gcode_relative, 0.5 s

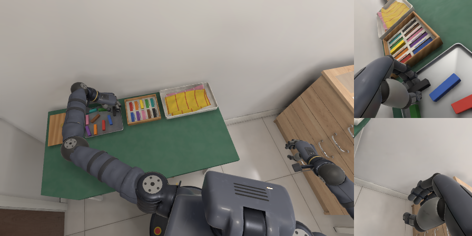R 442 -300 111, 17 4 -99, 95 25 17, 25, tips 15 27 125, 21 67 125, 4 67 125, -12 67 121, -28 69 109. L 425 614 20, 0 0 -100, -50 86 0, 11, tips 15 -34 125, 24 -60 125, 7 -60 126, -10 -40 66, -21 -39 59. Base. Camera 20 145 924, 46 11 -88, 30 -95 3

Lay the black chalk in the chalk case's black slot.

T2 G91 G1 X0.0 Y0.0 Z0.0 A0.0 B0.0 C0.0 S0.0
T2 M100 (thumb) 0.9 -11.4 -3.7
T2 M100 (index) -1.5 2.3 -2.0
T2 M100 (middle) -0.5 3.4 -1.9
T2 M100 (ring) 0.1 0.2 -3.1
T2 M100 (little) 0.5 0.2 -2.8
